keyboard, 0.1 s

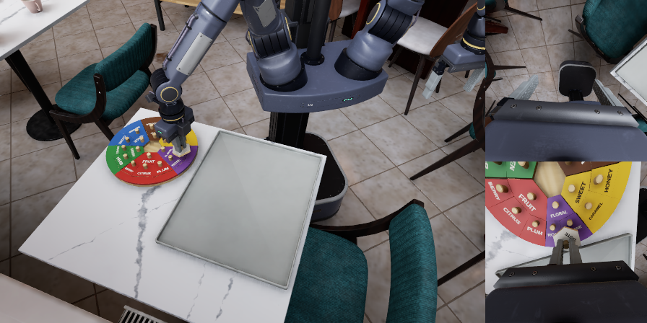R -190 708 647, 1 100 0, 56 0 83, 11. L 527 507 659, 0 100 0, -98 0 -22, 110. Base. Camera 1532, 0 77 64, 100 0 0

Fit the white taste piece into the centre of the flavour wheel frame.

R> a22 w8 e7 x4
